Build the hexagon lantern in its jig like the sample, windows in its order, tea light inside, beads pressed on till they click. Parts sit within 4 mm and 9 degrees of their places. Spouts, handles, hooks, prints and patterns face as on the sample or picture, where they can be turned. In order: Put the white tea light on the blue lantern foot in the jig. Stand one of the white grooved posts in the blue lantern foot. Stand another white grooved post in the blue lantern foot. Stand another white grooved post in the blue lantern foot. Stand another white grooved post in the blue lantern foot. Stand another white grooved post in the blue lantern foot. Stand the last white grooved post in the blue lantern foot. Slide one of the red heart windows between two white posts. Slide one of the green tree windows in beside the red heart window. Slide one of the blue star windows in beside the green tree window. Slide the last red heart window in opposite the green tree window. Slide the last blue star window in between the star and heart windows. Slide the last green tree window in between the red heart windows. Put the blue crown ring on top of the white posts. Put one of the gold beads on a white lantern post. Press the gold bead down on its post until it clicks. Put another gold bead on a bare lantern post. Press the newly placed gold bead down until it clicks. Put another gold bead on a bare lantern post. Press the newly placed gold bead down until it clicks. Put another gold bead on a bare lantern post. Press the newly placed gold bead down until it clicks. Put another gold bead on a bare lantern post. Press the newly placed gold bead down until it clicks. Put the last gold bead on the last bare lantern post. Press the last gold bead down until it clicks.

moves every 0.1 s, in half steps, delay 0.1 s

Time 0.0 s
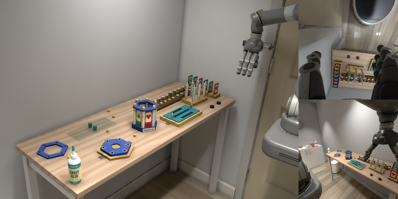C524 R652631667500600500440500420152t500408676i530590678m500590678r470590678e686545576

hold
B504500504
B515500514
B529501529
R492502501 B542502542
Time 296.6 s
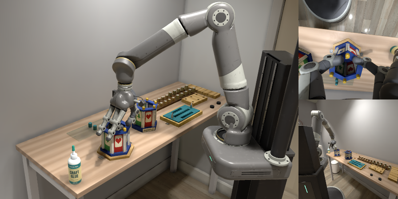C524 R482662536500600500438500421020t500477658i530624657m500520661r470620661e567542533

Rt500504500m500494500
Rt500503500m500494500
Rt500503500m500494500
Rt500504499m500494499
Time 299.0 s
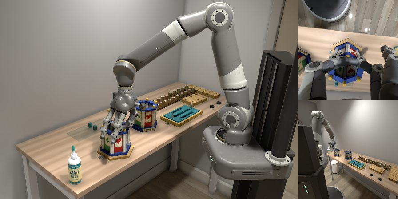C524 R481665536499600500438500421000t500490653i530598675m500506656r470599674e565543534

R500502500500500498500
R500500500
Rm500476485
Rt500515492
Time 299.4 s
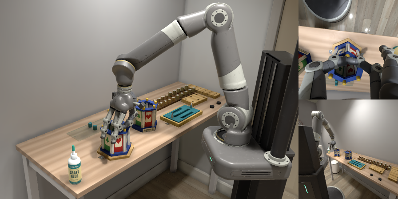C524 R481664536500600501438500421000t500489655i530595676m500505657r470594676e566543534

hold
hold
R502492500t500513493i500502499m500478486r500502499
R502476504t500504497i500513493m500491493r500513494
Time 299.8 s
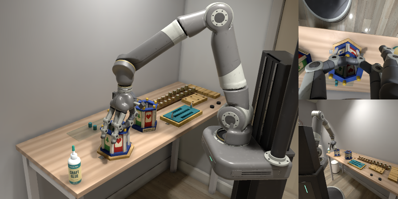C524 R481664536500600500438500421000t500489655i530595676m500505658r470594676e565543534

R498470518500500502500t500493501i500517491m500508500r500519490
R494474537500502504500t500488503i500521487m500515502r500522486
R484480564502504504500i500516489r500516489
R479484587503504506500t500493501i500512491r500513490
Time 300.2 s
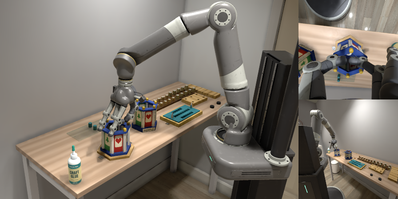C524 R481658542498600501438499422009t500482657i530615665m500515659r470615665e568542533

R474490599503502506500i500507493m500504501
R472496603503502506500
R472502601505504506500t500499500i500504496
R472506599505504506500i500503497
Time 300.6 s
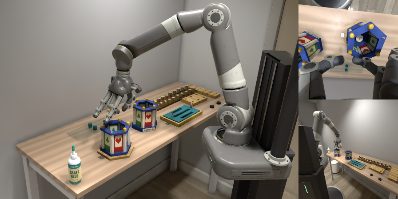C524 R475656563494600502436498423020t500478657i530620661m500521660r470624658e566544539

R472510601505504506500i500503497
R470514602503504506500
R472518599503504508500i500503497
R472522597505502508500i500503497
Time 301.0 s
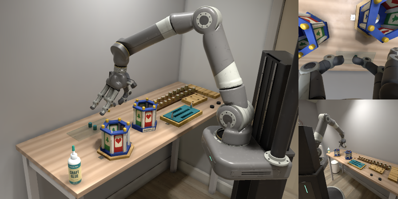C524 R468659586491599504434497425020t500477658i530618662m500521660r470624658e559548548

R472526597505502506500i500503497e474534557
R472528597503502506500i500503497e472538559
R474532597503502506500i500504496e471540553
R473536595505504506500e471544551
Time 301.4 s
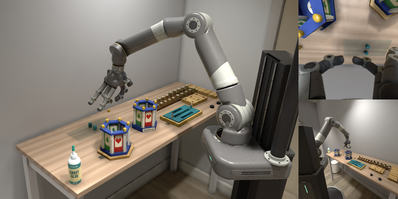C524 R462664608487599506432496426021t500477658i530616665m500521660r470624658e553556560

R471542591505504506500i500506495
R473546591503502506500
R477550587503502506500
R478556583503502506500i500505496
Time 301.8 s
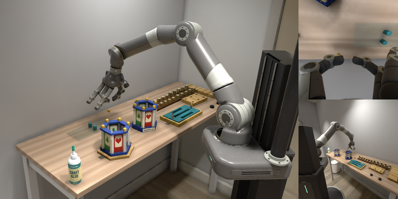C524 R456674628484598508431495428021t500477658i530618663m500521660r470624658e546567572

R479566572503502506500i500505496
R484570560i500505496
R490560537i500504496
R496544517i500503497
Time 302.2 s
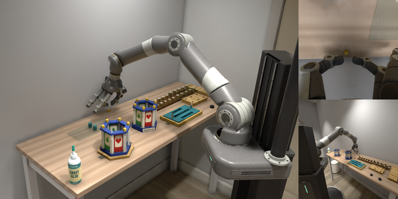C524 R452688643482598509430494429021t500477658i530622659m500521660r470624658e540582583

R498522502
R498506500502500502500
hold
hold
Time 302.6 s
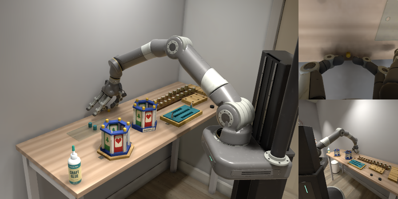C524 R452693644481598510430494428021t500477658i530624657m500521660r470624658e538586585

R500508498
R500518498
R500520498
R500516500
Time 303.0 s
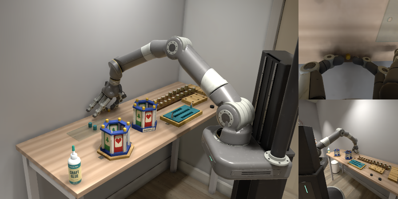C524 R452695644481598510430494428021t500477658i530625657m500521660r470624658e538586585

R500508500
hold
hold
Rt500505500m500495500
hold
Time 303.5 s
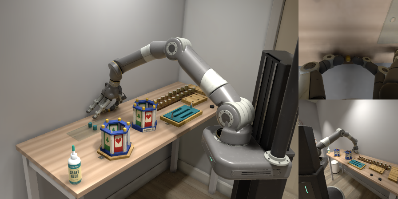C524 R452697644481598510430494428020t500477658i530625657m500521660r470624658e538587585

Rm500495500
Rt500504500m500495500
Rm500495500
Rt500503500m500495500
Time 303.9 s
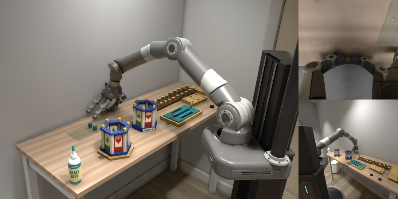C524 R452697644481598510430494428009t500482658i530625657m500515660r470624658e538587585

Rt500500499i500499501m500497498
Rt500501498i500495504m500496497r500498502
Ri500493506r500496503
Rt500504498i500492506m500495498r500495504
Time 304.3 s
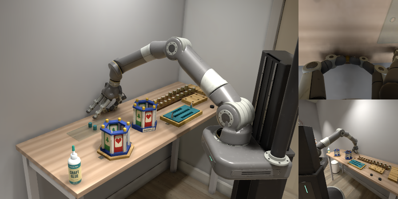C524 R452696644481598510430494428007t500482657i530621660m500512660r470622660e538587585

Rt500504499i500493505
Ri500495504r500494504
Rr500494504
R500500500i500499501r500496503
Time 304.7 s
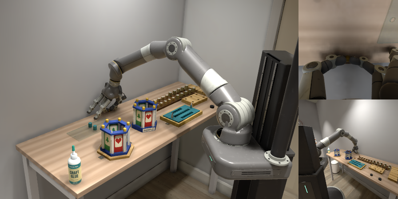C524 R452696644481598510430494428007t500483658i530614665m500513660r470616664e538587585

R500494500i500501499r500500501
R499476492i500502498r500502499
R500450478m500494497
R500434458t500504498i500500501m500493497r500502498
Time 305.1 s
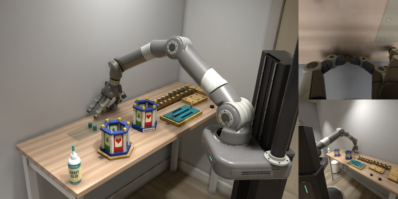C524 R452693643481598510430494428006t500483658i530615665m500512660r470615665e538586585

R502434436t500505497i500497503r500503497
R504442417t500506497i500494504m500492496r500503497
R507446409i500499500m500491496r500502498
R509452407t500507496m500490495r500503498
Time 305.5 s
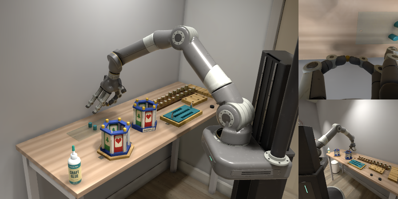C524 R452679628481598511430494428006t500483658i530609669m500512660r470611668e542573576

R511456406i500507495m500489494
R510460404t500508496
R512462404m500488493r500503498
R514464402t500509495m500487493
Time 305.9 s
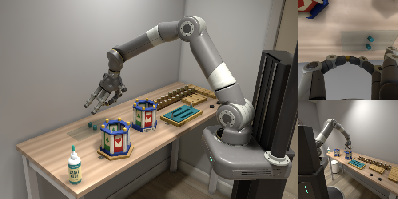C524 R455670607481598511430494428006t500483658i530612668m500512660r470614666e547560563

R514468402m500486492
R516470402t500510494
R516472402m500485491
R516476402
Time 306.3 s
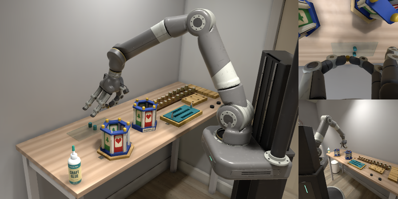C524 R458663585481598511430494428006t500483658i530613667m500512660r470614666e554551551

R518478402t500511493i500502498m500483490
R518482400i500500499r500498501
R520486399t500509494i500498501m500486492r500496503
R520492399i500499500r500496503
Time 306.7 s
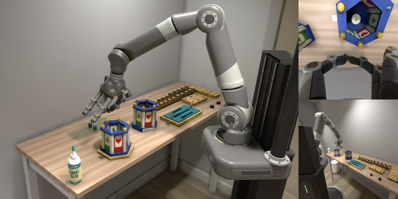C524 R463658560481598511430494428006t500483658i530608670m500512660r470610669e562544537

R520496399i500501499
R518504400i500503498r500499500
R516512404
R514518420
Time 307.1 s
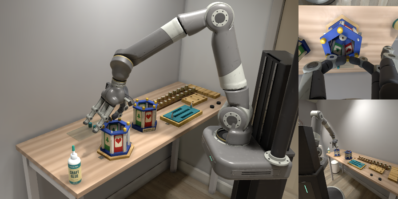C524 R466658541481598511430494428006t500483658i530604673m500512660r470608670e565542531

R511520447t500510494m500485492r500495503
R505516473t500509494i500503498m500486492r500493504
R501508490r500493504
hold
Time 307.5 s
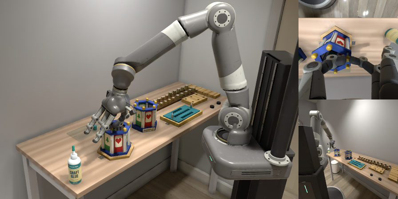C524 R468662531481598511430494428006t500483658i530605672m500512661r470603673e565542528

Rr500497502
hold
R502502500
R502506500r500500499
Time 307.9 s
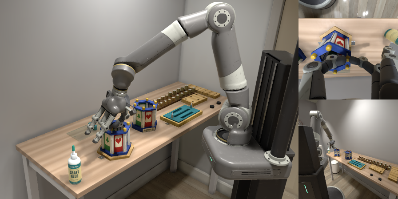C524 R468662531481598510430494428006t500483658i530605672m500512661r470599675e565542528

R504510498502500500500
R504512498
R502512498r500496501
R500510500
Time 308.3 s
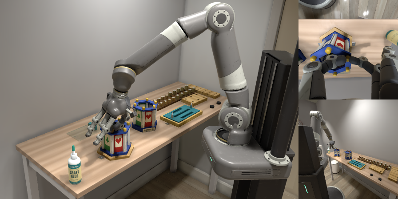C524 R469664530481598511430495428006t500483658i530605672m500512661r470599674e565542528

R500508500
R500508500t500511494m500483490r500499501
Rt500512493m500480488
Rt500514492m500478486
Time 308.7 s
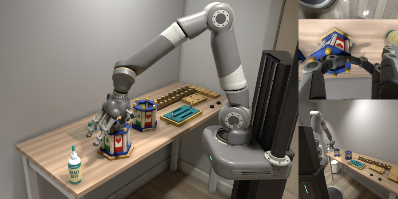C524 R469665530481598511430495428006t500483658i530605672m500513661r470595676e564542528

Rt500516491m500475484
Rt500509495i500502499m500485492
R502504500t500501500i500501500m500498500
R502502500t500498500m500501500
Rt500497500m500503500
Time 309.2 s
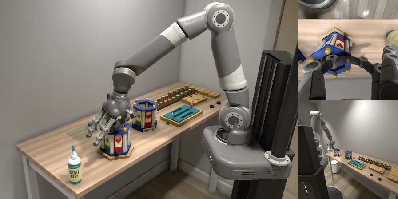C524 R469664530481598511430495428006t500483658i530606672m500512661r470595676e564542528

R498498502t500496500m500505500
R498488502498500498500t500494500i500506496m500508500r500509496
R498482500495500494500t500496500i500512491r500517491
R498488502495500488500i500509493r500522486e488506517
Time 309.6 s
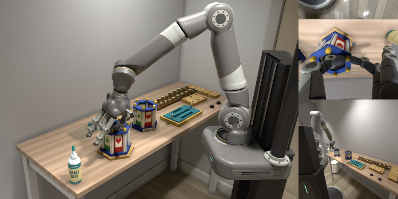C524 R469664531482598511430495428014t500479658i530605672m500517661r470597676e564542529

R496494504492500485500i500513490r500518487
R494498505488500481500r500513490
R496500502488500481500r500508494
R496502502490500485500
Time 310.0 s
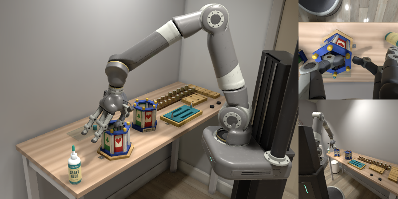C524 R469662531492600504430498429021t500477658i530616664m500521661r470620661e560545533

R498500500495500492500i500505496
Ri500505496r500500499
Ri500504496
Rt500503500m500496499
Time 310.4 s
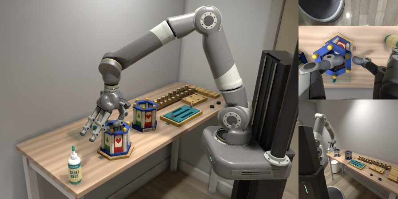C524 R468662531499600500430500429021t500477658i530622659m500521661r470623659e556546535

Rt500505500m500494499
hold
Rt500504500m500495500
Rt500503500m500495500
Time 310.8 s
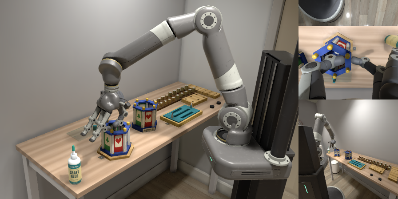C524 R468662531499600500430500429013t500480658i530620661m500516660r470619662e556546535

Rt500503500m500495500
Rt500504500m500495500
Rt500504500m500495500
Rt500504500m500496500
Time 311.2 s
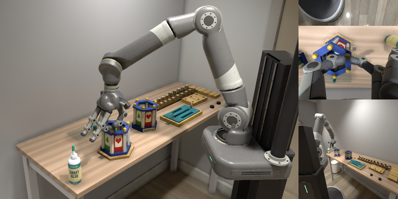C524 R468662531499600500430500429004t500484658i530620661m500511660r470619662e556546535

Rt500505500
Rt500505500
Rt500501499m500498499
Rt500501498i500501499m500496498r500503498
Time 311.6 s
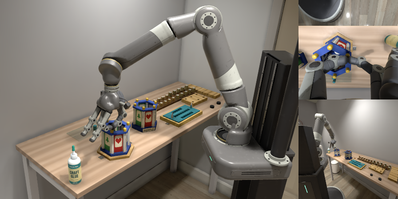C524 R468662531499600500430500429000t500488659i530620661m500508661r470619662e556546535

Rt500501498i500499500m500495498r500501500
Ri500499501r500499501
Ri500499500r500497502
R500504502i500501499r500497502
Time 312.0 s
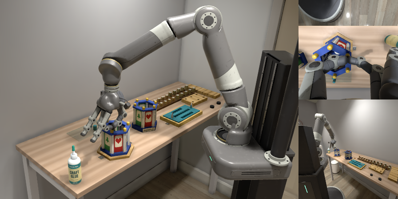C524 R468662531499600500430500429000t500487658i530616664m500507660r470619662e556546535

R500510502
R500512500i500495503m500497499r500496503
R500512500t500501499i500495503r500495504
R502516500500500498500t500508496i500496503m500487492
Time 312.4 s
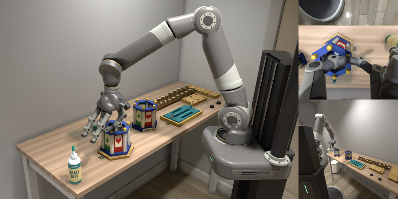C524 R468663531499600500430500429000t500487657i530613666m500507659r470614666e555547535

R502520500t500515492i500495503m500478485r500496502
R500522500t500517490i500492505m500474482r500496503
R502524500t500516492i500492505r500494504
R502528500t500515492i500492505m500475484r500492505
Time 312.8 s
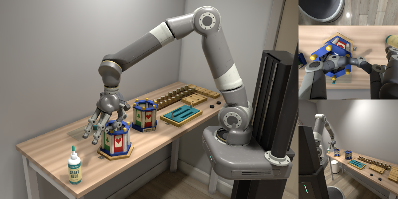C524 R468664531499600500430500429000t500489655i530607670m500506657r470610668e554547535

R502532500i500492505r500495503
R502538502i500493504r500496502
R502540502r500496502
R498502500500500500500m500475486
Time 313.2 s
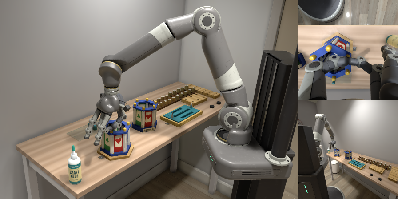C524 R468665531499600501430500429000t500490653i530598675m500506655r470603673e554547536

Rr500496502
Ri500499500r500496502
Rm500475484
Ri500499500r500497501
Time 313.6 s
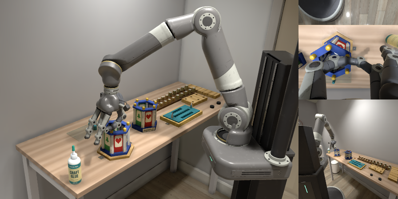C524 R468664531499600501430500429000t500490655i530596676m500506657r470598675e555547535

R500506500i500498500
R500502500t500514492i500499500m500476484
R500490500t500505497i500508496m500488492r500509495
R500470498t500490501i500520489m500510500r500517490
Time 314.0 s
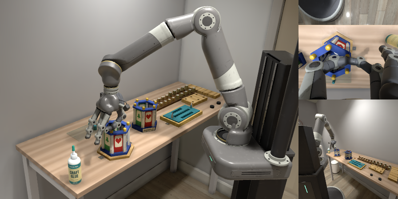C524 R468664531499600501430500429000t500489656i530595676m500505658r470596676e555547535

R499440490t500479502i500528482m500524502r500522486
R498422478t500480503i500519487m500524503
R496422464i500512491r500512491
R498436458r500508494
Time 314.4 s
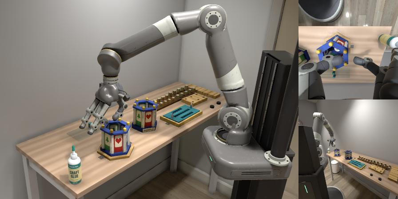C524 R467650528499600501430499429031t500472658i530621660m500526660r470618662e559545533

R499460466
R498480478t500498500m500501500
R499492490t500499500
hold
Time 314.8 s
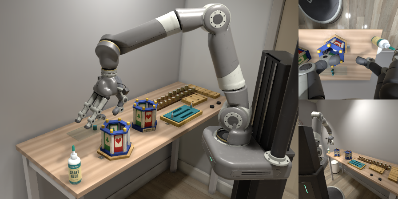C524 R467642521499600501430500429040t500467658i530624657m500530660r470625657e562544530

hold
hold
hold
hold
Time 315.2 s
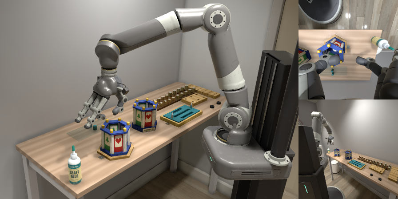C524 R467642521499600501430500429040t500467658i530624657m500530660r470625657e562544530

hold
hold
hold
hold
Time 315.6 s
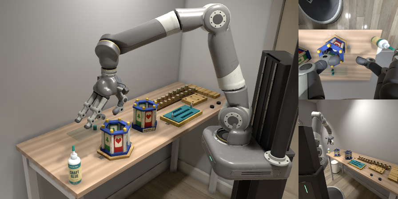C524 R467642521499600501430500429040t500467658i530624657m500530660r470625657e561544530

done
